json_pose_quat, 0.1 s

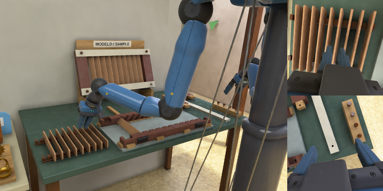R 419 -389 181, 52 0 -85, 0 -100 0, 94. L 424 532 85, 31 27 -91, 11 -96 -25, 19. Base. Camera -603 728 558, 86 -42 -30, -43 -90 5
{"right": {"position": [0.419, -0.389, 0.181], "rotation": [0.001, -0.963, -0.001, -0.271], "gripper": 0.094}, "left": {"position": [0.424, 0.532, 0.085], "rotation": [0.134, -0.977, -0.035, -0.164], "gripper": 0.019}, "base": [0.000, 0.000, 0.000]}

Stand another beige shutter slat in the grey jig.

{"right": {"position": [0.420, -0.389, 0.181]}, "left": {"position": [0.418, 0.581, 0.088], "rotation": [0.091, -0.980, -0.047, -0.168]}}
